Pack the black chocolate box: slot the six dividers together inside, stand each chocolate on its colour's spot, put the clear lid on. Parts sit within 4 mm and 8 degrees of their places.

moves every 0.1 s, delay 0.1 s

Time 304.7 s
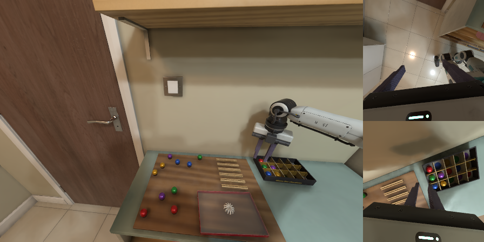C530 R589612354504600505583499444030e623545285 L388586240500600500594500535128e373545172 E479530

R449500504503496499500
R449500503503496499500
R449500503503496499500e479504525
R450500503503497498500
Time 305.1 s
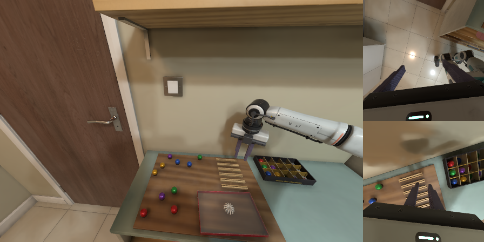C530 R567612356506599510586500449030e615548296 L388585240500600500594500535128e373545172 E479530

R450500504503497498500
R449501504503496499500
R450500504503496499500
R450499503503496499500
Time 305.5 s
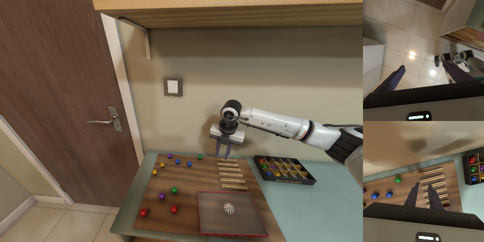C530 R544611358508599515589499454030e602551308 L388585240500600500594500535128e373545172 E479530

R449500503503496499500
R449500504503496499500
R450501504503496499500
R455506503503497499500
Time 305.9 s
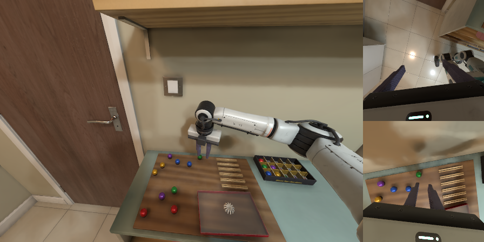C530 R522611360510598520591499459030e584552317 L388585240500600500594500535128e373545172 E479530

R461512502503497499500
R477516501
R493516501
R500510501
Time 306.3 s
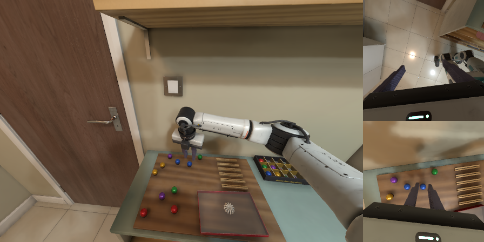C530 R511617361510597522592499462030e574555319 L388585240500600500594500535128e373545172 E479530

R501504500
hold
hold
R500505499
